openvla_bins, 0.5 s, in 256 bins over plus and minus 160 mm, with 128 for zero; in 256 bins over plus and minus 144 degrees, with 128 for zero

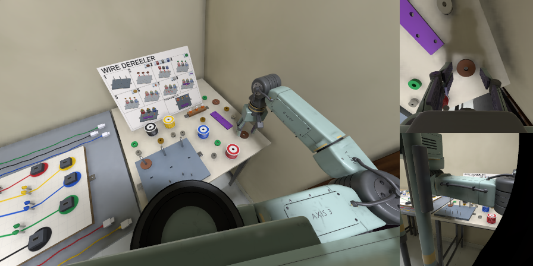R 221 -12 657, 0 59 80, 100 -1 1, 59. Base. Head -10 54. Camera 1339, 0 -59 -81

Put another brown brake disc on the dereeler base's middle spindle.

127 137 139 128 128 128 80 128 128 128 128 128
